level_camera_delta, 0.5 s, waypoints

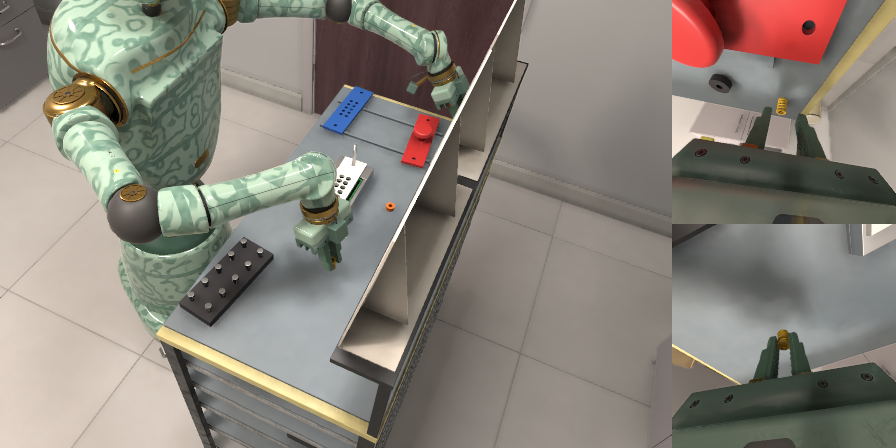R 32 897 644, 19 97 -15, 63 0 77, 16. L 368 925 1115, 54 81 -24, 42 0 91, 34. Base. Camera 984, 3 77 63, 100 -4 0

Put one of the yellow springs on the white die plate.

R492438656500500500496 L500500500
